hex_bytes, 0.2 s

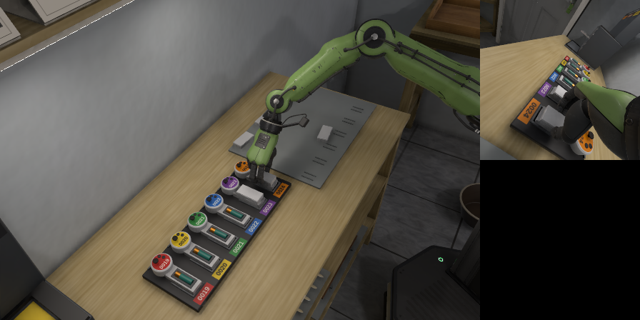R 23 870 829, -3 100 3, -54 1 -84, 28, tips 14 25 124, 22 67 125, 6 67 125, -10 43 56. Base. Camera 918, -4 70 72, 100 5 0

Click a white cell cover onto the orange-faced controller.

8257EA852800800800DE4800800800800800800800800800800800800800800800
